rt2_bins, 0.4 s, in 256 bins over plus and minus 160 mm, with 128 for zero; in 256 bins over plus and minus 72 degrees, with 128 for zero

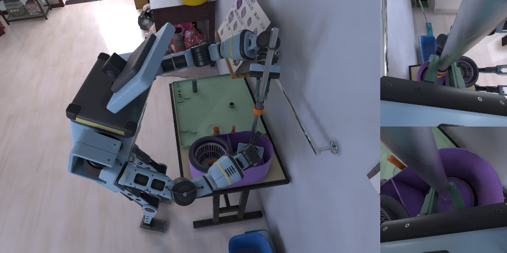R 626 53 907, 10 70 -70, 99 -15 -1, 24. L 630 61 1241, -5 -71 -70, -100 6 1, 20. Base. Camera 511 -683 1959, -15 62 -77, 99 14 -7

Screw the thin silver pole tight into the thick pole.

0 128 128 128 128 128 128 253 128 128 128 128 128 128 179 128 128 128
